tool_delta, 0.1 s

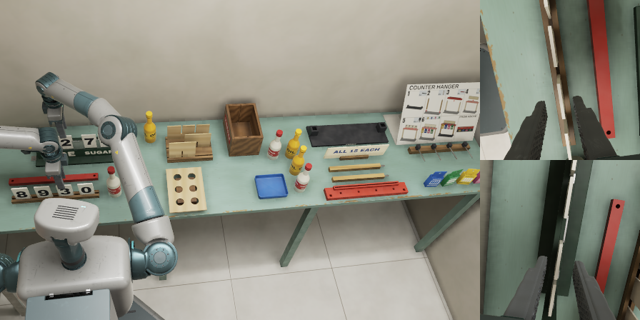R -511 1520 1157, 1 100 0, 17 0 -99, 36. L -485 1575 959, 0 100 0, -16 0 99, 36. Base. Camera 1699, 10 81 58, 99 -13 0

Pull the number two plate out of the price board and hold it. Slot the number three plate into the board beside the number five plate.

R496500500501499501500 L500500500500500500500
